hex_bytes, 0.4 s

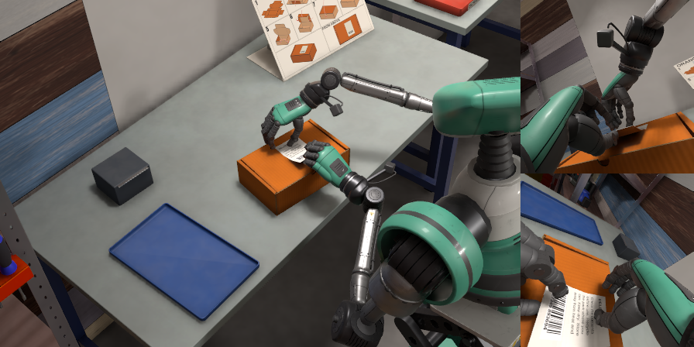R -24 1254 1372, -23 97 -7, -93 -24 -29, 36, tips 15 22 124, 21 72 125, 4 72 126, -12 73 121, -28 75 110. L 55 1237 1309, -56 43 71, 42 88 -21, 10, tips 15 -29 124, 15 -65 125, 6 -43 74, -10 -40 66, -22 -39 59. Base. Camera 2140, -5 70 71, 100 6 0

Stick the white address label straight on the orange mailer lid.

8008008008008008008658007EA8048008008008008008008008008008008008007EB7E0799800800800E73800800800800800800800800800800800800800800800800800800
